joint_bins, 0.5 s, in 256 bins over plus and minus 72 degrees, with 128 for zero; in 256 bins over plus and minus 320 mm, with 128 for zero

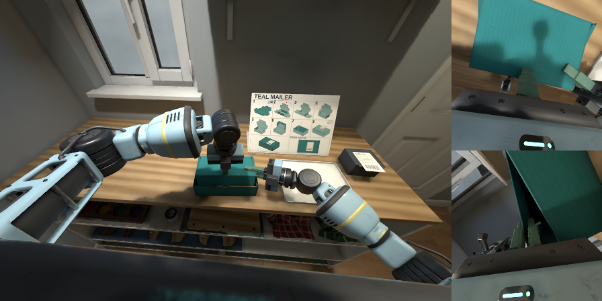R joints 40 35 -48 94 119 -35 33, 481 -45 109, 27 95 -13, -33 -4 -94, 8. L joints 88 18 -82 97 72 -95 84, 450 40 137, 14 2 -99, 11 -99 0, 0. Torso joints 513. Base. Head 5 43. Camera 100 8 564, 73 6 -68, 9 -100 0

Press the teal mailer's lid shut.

128 128 129 127 129 127 127 59 128 128 128 128 128 128 128 1 128 128 128 128 128 128
